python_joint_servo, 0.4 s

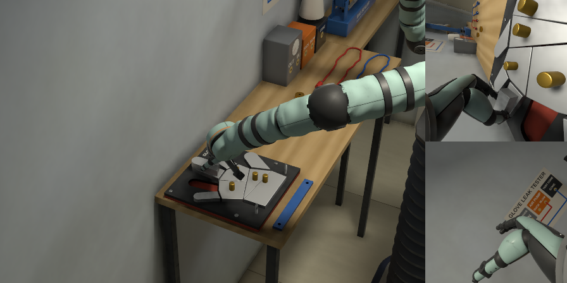R joints 44 15 -14 138 26 -91 149, 479 -73 482, 58 79 17, 81 -59 -5, 81, tips 13 -10 103, 18 89 104, 3 89 105. L joints 73 59 -106 58 -9 35 27, 616 349 44, 56 9 -82, -9 99 5, 16, tips 12 -18 104, 12 -56 105, 5 -37 52. Torso joints 280. Base. Camera -44 1471 1096, 40 -69 -60, -87 -49 -2
right.servo_j([0.770, 0.254, -0.238, 2.411, 0.455, -1.592, 2.592])
right.gripper.move(0.081)
right.move_thumb(0.013, -0.010, 0.103)
right.move_index(0.018, 0.089, 0.104)
right.move_middle(0.003, 0.089, 0.105)
left.servo_j([1.282, 1.030, -1.851, 1.010, -0.163, 0.608, 0.470])
left.gripper.move(0.016)
left.move_thumb(0.012, -0.018, 0.104)
left.move_index(0.012, -0.056, 0.105)
left.move_middle(0.005, -0.037, 0.052)
torso.move(0.280)
base.move(0.000, 0.000, 0.000)

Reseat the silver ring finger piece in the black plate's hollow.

right.servo_j([0.771, 0.255, -0.237, 2.407, 0.455, -1.590, 2.592])
left.servo_j([1.241, 0.972, -1.819, 0.842, -0.193, 0.845, 0.367])
left.gripper.move(0.001)
left.move_thumb(0.014, -0.032, 0.102)
left.move_index(0.015, -0.043, 0.102)
left.move_middle(0.005, -0.038, 0.052)
